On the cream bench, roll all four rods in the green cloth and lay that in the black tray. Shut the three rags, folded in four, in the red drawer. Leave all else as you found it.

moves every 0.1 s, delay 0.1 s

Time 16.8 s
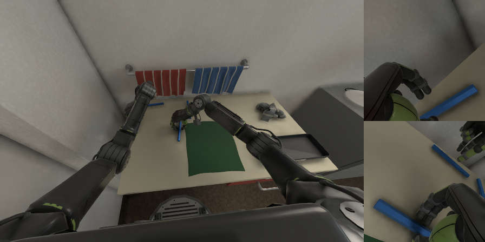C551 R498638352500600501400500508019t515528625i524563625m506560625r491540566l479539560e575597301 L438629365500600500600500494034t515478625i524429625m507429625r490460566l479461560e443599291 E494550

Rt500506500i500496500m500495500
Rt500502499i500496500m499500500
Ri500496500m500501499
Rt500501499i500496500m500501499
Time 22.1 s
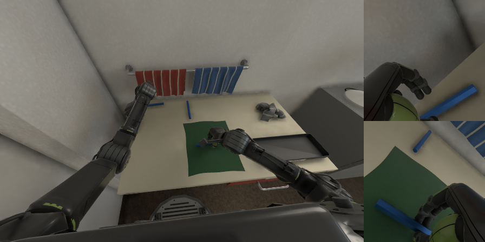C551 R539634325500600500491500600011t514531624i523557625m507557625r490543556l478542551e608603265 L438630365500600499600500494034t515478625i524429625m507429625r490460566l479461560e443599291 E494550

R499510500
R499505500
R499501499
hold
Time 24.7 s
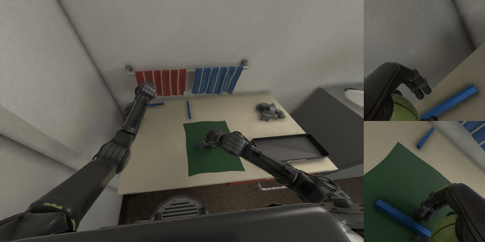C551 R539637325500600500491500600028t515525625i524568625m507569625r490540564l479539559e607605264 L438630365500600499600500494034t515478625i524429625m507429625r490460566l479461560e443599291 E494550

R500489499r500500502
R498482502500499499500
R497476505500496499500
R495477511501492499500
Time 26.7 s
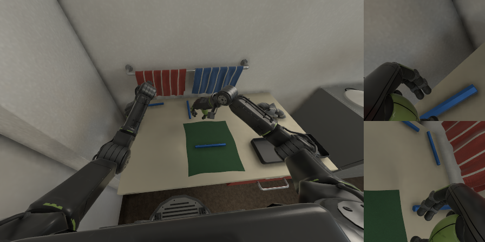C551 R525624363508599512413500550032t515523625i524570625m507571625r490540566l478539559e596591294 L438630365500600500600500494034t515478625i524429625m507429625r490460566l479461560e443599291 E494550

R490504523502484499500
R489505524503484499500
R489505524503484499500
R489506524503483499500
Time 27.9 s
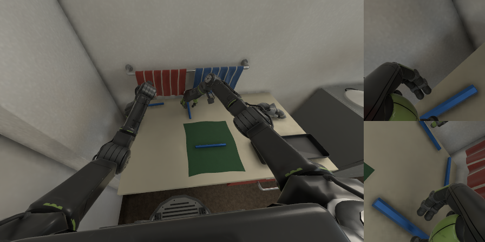C551 R513632391498597523400500493032t515523625i524570625m507571625r490540566l478539559e561578314 L439630364500600500600500494034t515478625i524429625m507429625r490460566l479461560e444599291 E494550

R500499498500500500500
R500499498
hold
hold
hold
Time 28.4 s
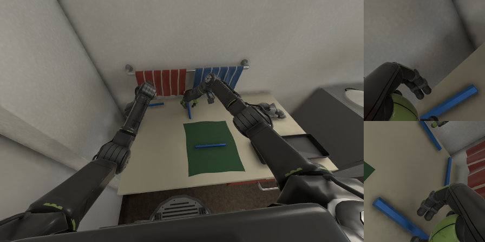C551 R513632391498597523400500493032t515523625i524570625m507571625r490540566l478539559e560577314 L439630364500600499600500494034t515478625i524429625m507429625r490460566l479461560e443599291 E494550

R501498497
hold
hold
hold
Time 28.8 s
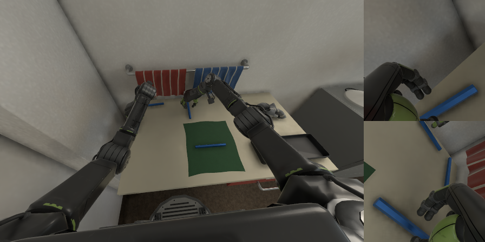C551 R514632390498597523400500493032t515523625i524570625m507571625r490540566l478539559e561578314 L439630364500600500600500494034t515478625i524429625m507429625r490460566l479461560e443599291 E494550

R500500499 L500501498
R500502499499500500500 L500503498
R500503498 L500505499
R499504498499500500500 L500508499501499500500
R500507499498500500500 L500510498
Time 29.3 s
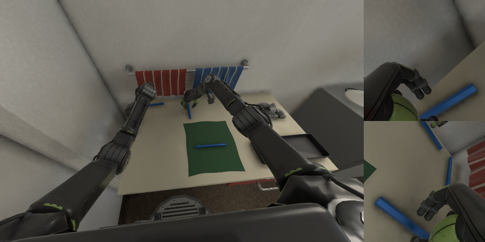C551 R514633390498598522400500493032t515523625i524570625m507571625r490540566l478539559e559577314 L439631364500600500600500494034t515478625i524429625m507429625r490460566l479461560e444599290 E494550

R500507499498500500500 L500511498
R500507498498500499500 L500510499
R500505497e471479505 L500509499
R500502496499500500500e481484502 L500506499
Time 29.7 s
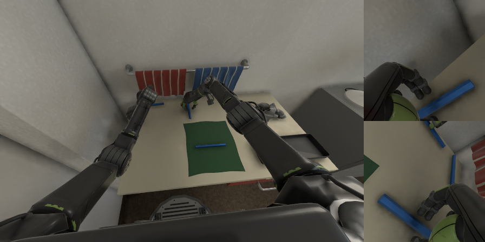C551 R514637391499598519400500493032t515523625i524570625m507571625r490540566l478539559e552573316 L439636364500600500600500495034t515478625i524429625m507429625r490460566l479461560e444601289 E494550

L500504499
hold
hold
hold
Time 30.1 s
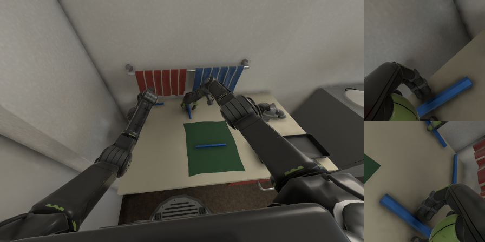C551 R514638391498598518400500493032t515523625i524570625m507571625r490540566l478539559e547568316 L439638364500600500600500495034t515478625i524429625m507429625r490460566l479461560e445601289 E494550

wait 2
Rt500506500i500496500m500495500 Lt500494500i500504501m500504501
hold
Rt500506500i500496500m500495500 Li500504500m500505500
Rt500505500i500496500m500495500 Lt500495500i500507500m500506500
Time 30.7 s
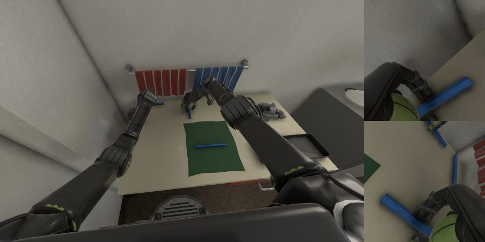C551 R514638391498598518400500493025t515527625i524567625m507567625r490540566l478539559e547569316 L439638364500600500600500495028t515474625i524431626m507431626r490460566l479461560e444601289 E494550

Rt500505500i500496500m500495500 Lt500495500i500507500m500506500
Rt500505500i500495500m500495500 Li500506500m500505500
Rt500505500i500495500m499494500 Lt500495500i500507500m500506500
Rt500501500i500495500m499499500 Lt500495500i500507500m500506500
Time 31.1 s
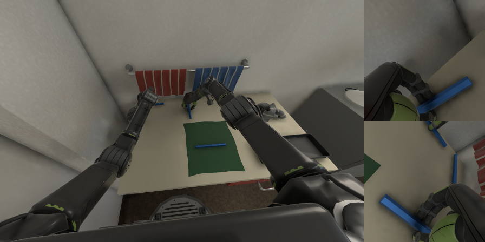C551 R514638391498598518400500493015t515533625i524563625m507562626r490540566l478539559e547569316 L439638364500600500600500495016t515469625i524438626m507438626r490460566l479461560e445601289 E494550

Ri500495500 Lt500499499i500502499m500501499
Rt500506498i499499499m500497498 Lt500494498i499502498m499502498l500500499
Rt501511497i499498499m500495498r500501498l500500498 Lt501489496i499504497m499503497r500500497l500500497
Rt501515495i499496498m500493497r500500497l501500497 Lt501486496i499505498m499505498l501500497
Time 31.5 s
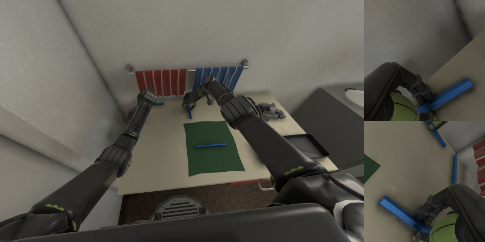C551 R514637391498598518400500493013t515533625i524560626m506561626r490540566l478539559e547568317 L439638364500600500600500495013t515469625i524441626m507440625r490460566l479461560e445601289 E494550

hold
Rt501512496i499495498r500500497l501501497 Lr500500497l501499497
Rr500500497 Lt501489497i499506498
Rl500500498 Lm500506498r499500497
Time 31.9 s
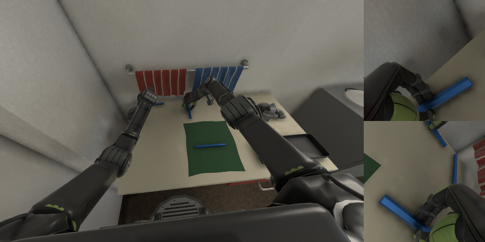C551 R514638391498598518400500493011t515535624i524561625m506560625r490540563l479539556e547568316 L439638364500600500600500495012t515467624i524440625m506440625r491460563l479461557e444601289 E494550

Rr500500497l500500498 Lr499500497l500500498
hold
Rr500501497l500501498 Lr500499497l500500498
hold
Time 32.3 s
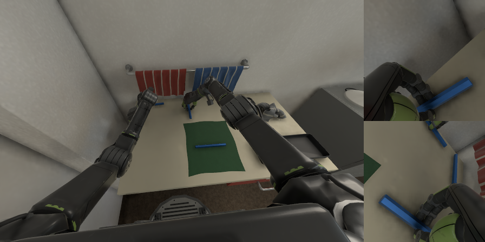C551 R514638391499598518400500493011t515535624i524561625m506560625r490540559l479540553e547569316 L439638364500600500600500495012t515467624i524441625m506440625r490460559l479460554e444601289 E494550

Lr500499498l500499498
R500495497r500501498l500501499e509508499
R500491496e524518496
R501488493e528519495 Lr500499499l500499499
R502486489500501500500r499501499l500501499e530518493
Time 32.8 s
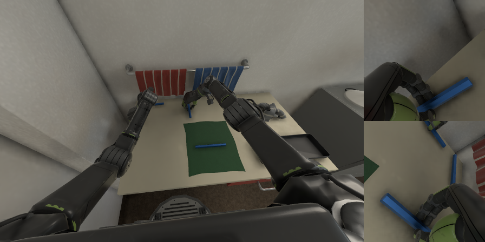C551 R514636391499598518400500493011t515535624i524561625m506560625r490542557l478541552e552572316 L439638364500600500600500495012t515467624i524441625m506440625r490459557l478459552e445601289 E494550

R501483485501502500500
R502484479501503500500
R503486473500505501500
R504489468500508501500
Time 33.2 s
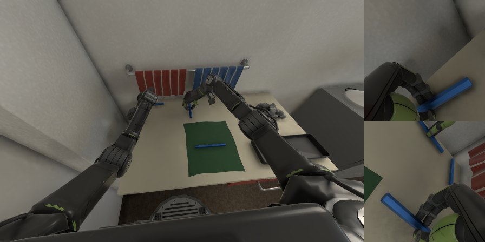C551 R515631384500598518400501496011t515535624i524561625m506560625r490542556l478542551e568581311 L439639364500600500600500495012t515467624i524441625m506440625r490458556l478458551e444601289 E494550

R506492464500511501500
R508494461500513500500
R509495463500514501500
R509496468500515501500
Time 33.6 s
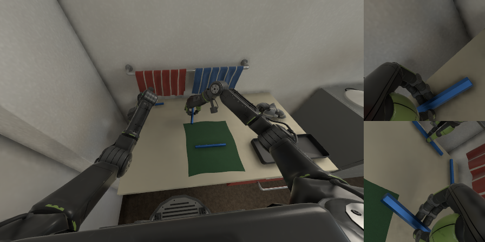C551 R518628370503598518401501512011t515535624i524561625m506560625r490542556l478542551e585589301 L439639364500600500600500495012t515467624i524441625m506440625r490458556l478458551e444601289 E494550

R510497472499516500500
R511497474499516500500
R511498476500515500500
R510498478500515500500e517501485
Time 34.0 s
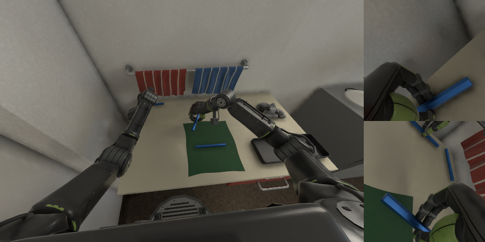C551 R523627357507598517406500535011t515535624i524561625m506560625r490542556l478542551e597593292 L439639364500600500600500495012t515467624i524441625m506440625r490458556l478458551e444601289 E494550

R509498479499516501500
R509498480499516501500
R509498480500516500500
R509499480500515500500
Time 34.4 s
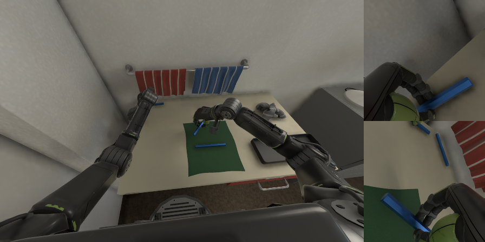C551 R528627348509598515417499556011t515535624i524561625m506560625r490542556l478542551e604593285 L439638364500600500600500495012t515467624i524441625m506440625r490458556l478458551e444601289 E494550

R508499479500515500500
R507499479499516500500
R507499479499516500500
R507500479500515499500
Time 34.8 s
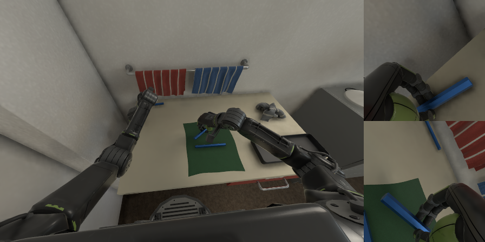C551 R532627339512598512433499574011t515535624i524561625m506560625r490542556l478542551e607596279 L439638365500600500600500495012t515467624i524441625m506440625r490458556l478458551e444601289 E494550

R506501479500515499500 Lt502488496r500499500
R506502479500516500500
R506503479500516500500
R506503479500515500500
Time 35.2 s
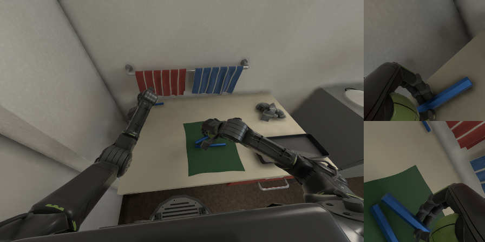C551 R535627330515598509453499588011t515535624i524561625m506560625r490542556l478542551e607599274 L439638365500600500600500495012t515467624i524441625m506440625r490457556l478458551e444601289 E494550

R506504480500515500500
R505505480500516500500
R504505482499514500500
R504505484499512499500
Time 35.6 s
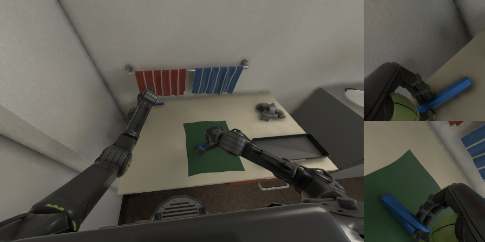C551 R538630322516599506475499597011t515535624i524561625m506560625r490542556l478542551e605604269 L439638365500600500600500495012t515467624i524441625m506440625r490457556l478458551e444601289 E494550

R503503488500510499500
R502502491500507500500
R501501495500504500500
hold
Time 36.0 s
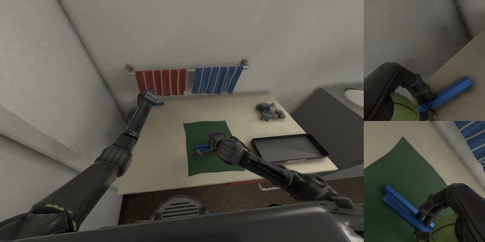C551 R540632316517599503490499599011t515535624i524561625m506560625r490542556l478542551e603607266 L439638365500600500600500495012t515467624i524441625m506440625r490457556l478458551e444601290 E494550

hold
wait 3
R499499500
hold
R499499500
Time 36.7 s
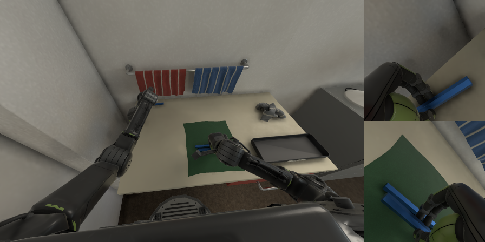C551 R540632316517598502491499600011t515535624i524561625m506560625r490542556l478542551e603607266 L439638365500600500600500495012t515467624i524441625m506440625r490457556l478458551e444601290 E494550

hold
hold
R499503499
R499508500
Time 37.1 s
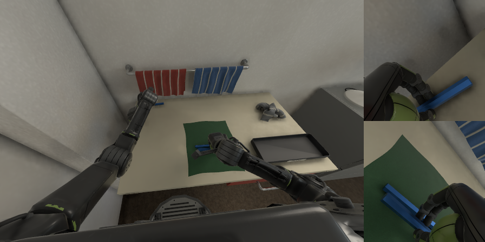C551 R540632316517598502491499600011t515535624i524561625m506560625r490542556l478542551e603607266 L439638365500600500600500495012t515467624i524441625m506440625r490457556l478458551e444601289 E494550

R499510501
R499509500
R499505500
hold
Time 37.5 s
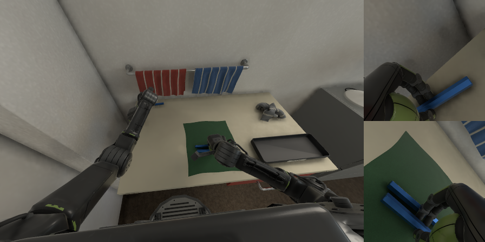C551 R540637317517598502491500600011t515535624i524561625m506560625r490542556l478542551e603608265 L439638365500600500600500495012t515467624i524441625m506440625r490457556l478458551e444601289 E494550

R499499499
hold
Rt501508498i500496499m500495498
R500499499t500503499i500499499m500498499
Rt500499500i500501500m500501500
Rt500497500i500503500m500503500
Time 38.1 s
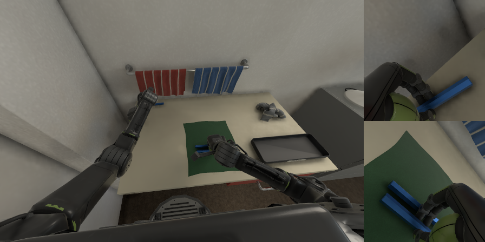C551 R540637317517598502491499600011t516534624i524561625m507560625r490542556l478542551e603608264 L439638365500600500600500495012t515467624i524441625m506440625r490457556l478458551e444601289 E494550

Rt500496500i500504500m500504500
Rt500497500
Rt500497500i500501500m500502500r500499502l500499501
Ri500499500
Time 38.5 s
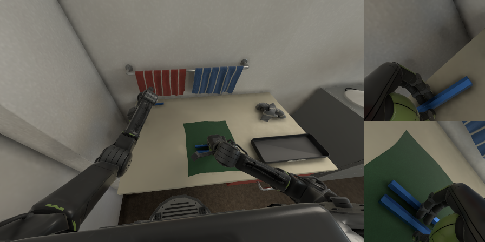C551 R540637317517598502491499600018t515531624i524564625m506563625r490542556l478542551e603608264 L439638365500600500600500495012t515467624i524441625m506440625r490457556l478458551e444601290 E494550

hold
Rr500500501l501500501
Rm500501500
hold
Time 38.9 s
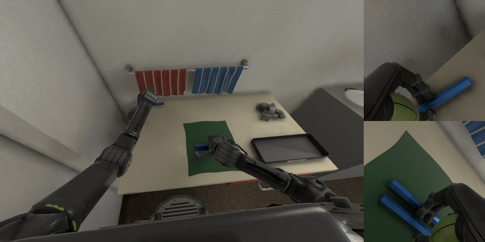C551 R540637317517598502491499600019t515529624i524564625m506564625r490541558l478541552e603608264 L439638365500600500600500495012t515467624i524441625m506440625r490457556l478458551e444601290 E494550

hold
hold
R499493499499500500500 L499494499
R500486499m500501501e500496509 L500488498
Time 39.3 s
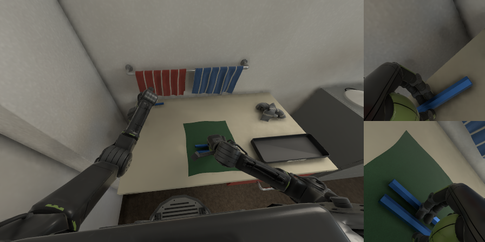C551 R540637317517598502491500600020t515529624i524564625m506564625r490542558l478542552e603608264 L439638365500600500600500495012t515467624i524441625m506440625r490457556l478458551e444601290 E494550

R503478499i500501501r500500502l500498502 L501482497500502499500
R509474499r500498503l500498503 L503479496500504500500
R520474499500500502500r500497504l500499502 L508482493500507500500
R529480500500500503500r500498503l500500502 L513487490500511500500
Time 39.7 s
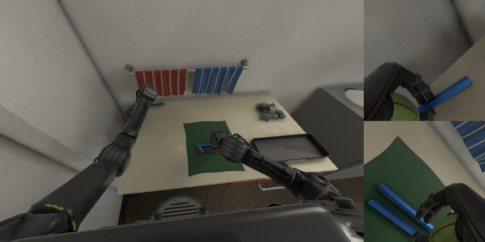C551 R543627317517599501491500600021t515529624i524565626m507565626r490540560l478540555e604606268 L440631364500600501600500490012t515467624i524441625m506440625r490457556l478458551e444601290 E494550

R521489500r500500502 L515492488500513500500
Rr500500502l501500502 L514494489500512500500t501489497m500506497
L508497493500507500500
Rr500500502l500500502
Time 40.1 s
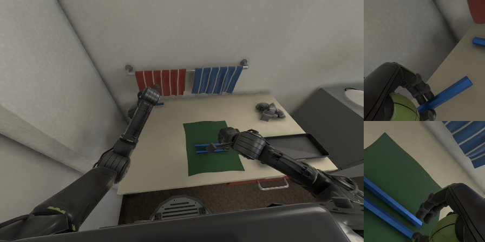C551 R550624317514599501491500600021t515529624i524565626m506565626r490539563l478540557e612599265 L446628360500600501596500473012t515467624i524441625m507440625r490457556l478458551e442605286 E494550

Rl500500502
Rr500501501
R500499499r500501501 L500499499
R502498500r500501501 L501499499500502500500
R505497502500499501500l501499501 L502498500500505500500
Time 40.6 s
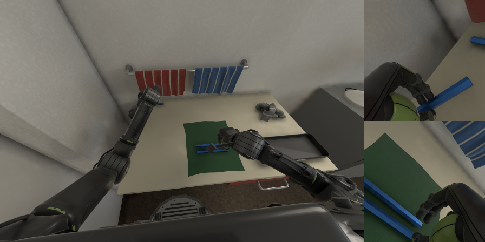C551 R550624317514599501491500600021t515529624i524565626m506565626r490540565l478540559e612599264 L446628359500600500596500473012t515467624i524441625m507441625r490457556l478458551e442605285 E494550

R508497503 L504498500500508500500
R512497504500500502500 L507498500500511500500
R514496505 L510498500500513500500
R516495505500500502500 L513497500500515500500e494501498
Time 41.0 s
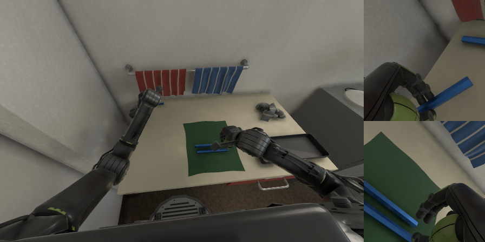C551 R553623319512599501490500600021t515529624i524565626m506565626r490540566l479539560e617595262 L449628360500600500592500461012t515467624i524441625m507441625r490457556l478458551e441606284 E494550

R517495505500500503500 L516497500500516500500
R517495505 L517498500500516500500
R517495505500500502500 L519499499500516500500
R517496505500500502500 L521499497500515500500
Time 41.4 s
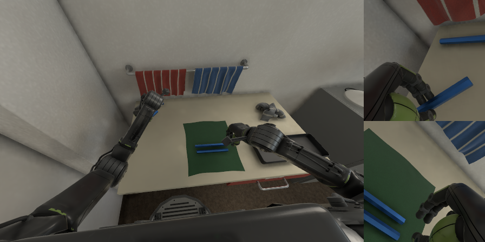C551 R561621322509600501491500600021t515529624i524565626m506565626r490540566l479539560e624586258 L455627360500600500581500441012t515467624i524441625m507441625r490457556l478458551e440607283 E494550

R517496505500500502500 L524499496500515500500
R517496505500500502500e514467492 L526499494500516499500
R518496504e513465493 L529499492500516499500
R517496504500500501500 L531499491500515500500
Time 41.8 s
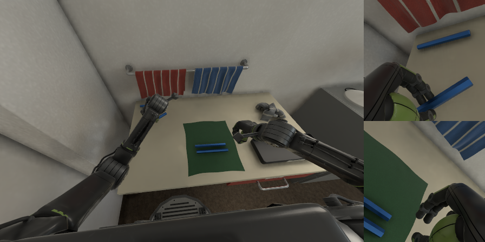C551 R568620325506600500490500600021t515529624i524565626m506565626r490540566l479539560e630574254 L466627359500600500565500424012t515467624i524441625m507441625r490457556l478458551e440608282 E494550

R517496504 L535499489500516500500
R517496504500500501500 L537498487500515499500
R517496504500500502500e503434506 L538499485500514499500e510501498
R516496503e498437507 L538499485501512500500e507497503
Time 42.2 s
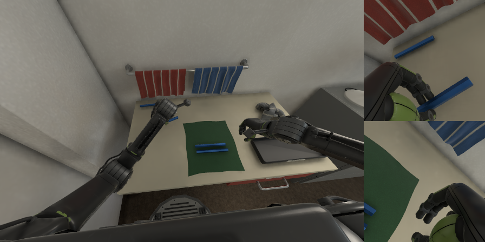C551 R576619327504600500491500600021t515529624i524565626m506565626r490540566l479539560e633556252 L481627354500600500545500411012t515467624i524441625m507441625r490457556l478458551e444610280 E494550

R517496502500500501500 L537499485501510500500e504493508
R517497501 L537499483500510500500e503491511
R518496502500500501500 L537499481499509499500e504489512
R518496501 L537500480500508499500e506488512
